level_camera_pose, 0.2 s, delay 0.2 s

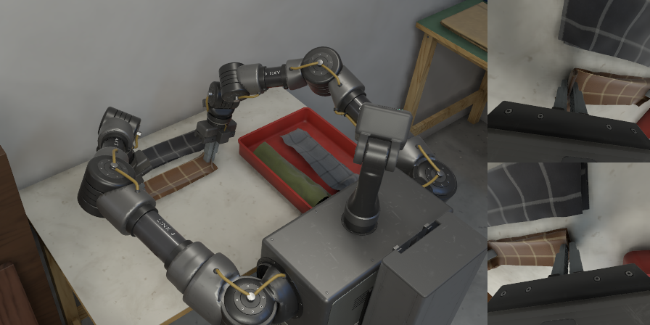R -60 1191 1267, -20 97 -15, 77 25 59, 5. L -243 1197 1128, 20 97 15, 78 -25 58, 7. Base. Camera 1212, 2 69 72, 100 -3 0
R485798567480597485577525559005 L439799532520597515578475558007 B500500500

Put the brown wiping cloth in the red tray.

R484797567482597486578522559006 L439797532518597513578478559006
